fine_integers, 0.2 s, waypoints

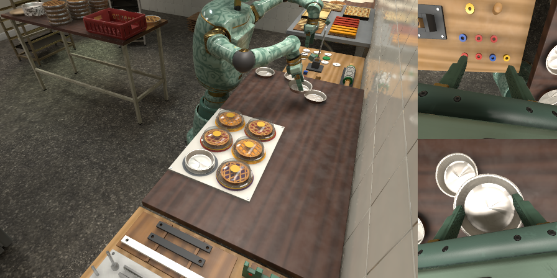R 543 -165 118, 43 10 -90, 20 -98 -1, 84. L 474 333 139, 9 -1 -100, -17 -99 0, 68. Base. Camera 678 -1430 790, -35 67 -66, 89 46 0
54299,-16488,11775,-29888,-3003,-6883,8444,47411,33337,13877,31201,-2701,1384,6781,0,0,0

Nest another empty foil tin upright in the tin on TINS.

52188,-22727,11935,-30489,-686,-6953,8733,47418,33363,13870,31213,-2700,1386,6781,3,7,0
